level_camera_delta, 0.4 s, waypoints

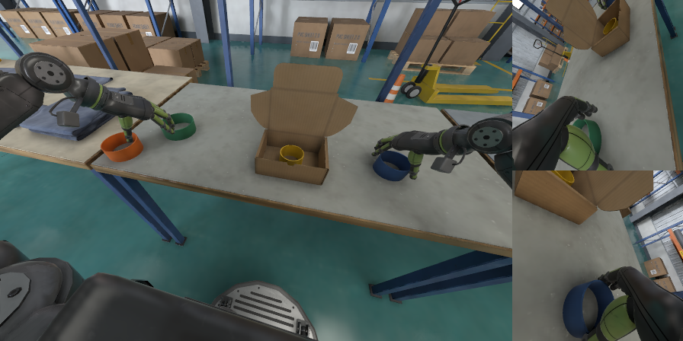R 423 380 372, 22 96 15, -53 -1 85, 96, tips 15 -12 123, 21 106 124, 4 106 125, -13 107 122, -28 104 102. L -316 313 429, -10 97 23, -91 0 -41, 96, tips 15 12 123, 21 -105 125, 4 -106 126, -13 -107 122, -28 -104 102. Base. Head 14 48. Camera 414, 0 74 67, 100 0 0

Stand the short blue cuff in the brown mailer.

R500500500500500500500t500500500i500500500 L341520529500485501500t500500500i500498500m500500500r500500500l500501500 E500500
